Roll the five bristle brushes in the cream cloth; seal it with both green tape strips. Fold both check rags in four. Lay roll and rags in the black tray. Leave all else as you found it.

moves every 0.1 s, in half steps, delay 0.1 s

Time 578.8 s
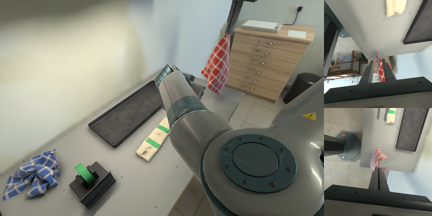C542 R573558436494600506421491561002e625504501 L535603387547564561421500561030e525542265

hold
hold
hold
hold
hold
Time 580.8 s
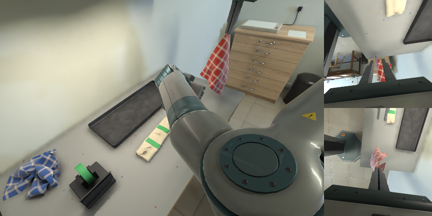C542 R573558436494600506421491561002e625504501 L535603387547564561421500561030e525542265

hold
hold
hold
hold
hold
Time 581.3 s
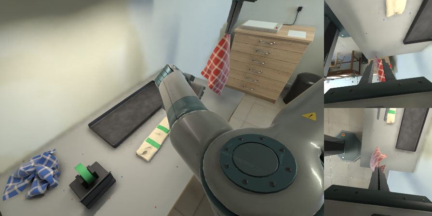C542 R573558436494600506421491561002e625504501 L535603387547564561421500561030e525542265

hold
hold
hold
hold
hold
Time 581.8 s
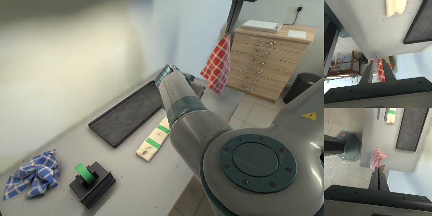C542 R573558436494600506421491561002e625504501 L535603387547564561421500561030e525542265

hold
hold
hold
hold
hold
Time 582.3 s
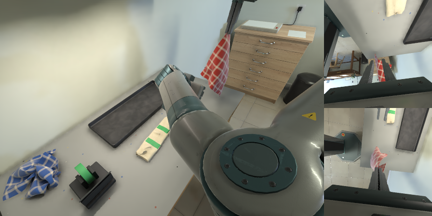C542 R573558436494600506421491561002e625504501 L535603387547564561421500561030e525542265

hold
hold
hold
hold
hold
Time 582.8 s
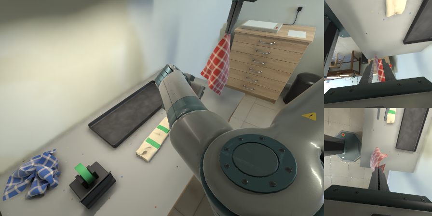C542 R573558436494600506421491561002e625504501 L535603387547564561421500561030e525542265

hold
hold
hold
hold
hold
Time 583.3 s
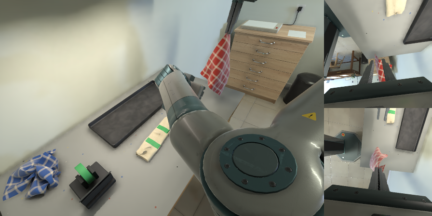C542 R573558436494600506421491561002e625504501 L535603387547564561421500561030e525542265

hold
hold
hold
hold
hold
